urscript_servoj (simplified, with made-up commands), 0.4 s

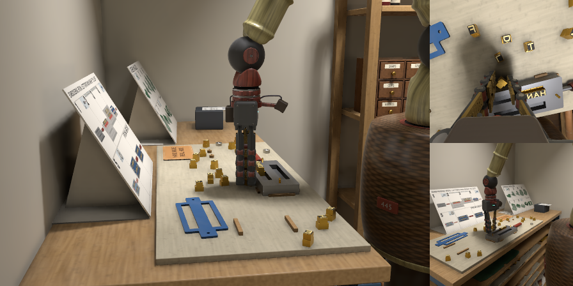R joints 19 19 28 105 0 28 18, 502 -163 879, -1 0 -100, -60 -80 0, 26. Torso joints 240. Base. Camera 1088 714 1197, -48 -85 -22, -87 50 -1
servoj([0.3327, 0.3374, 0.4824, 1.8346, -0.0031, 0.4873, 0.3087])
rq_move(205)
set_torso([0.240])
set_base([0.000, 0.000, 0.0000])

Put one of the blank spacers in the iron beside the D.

servoj([0.2741, 0.3394, 0.4548, 1.7998, -0.0028, 0.5399, 0.4454])
rq_move(216)
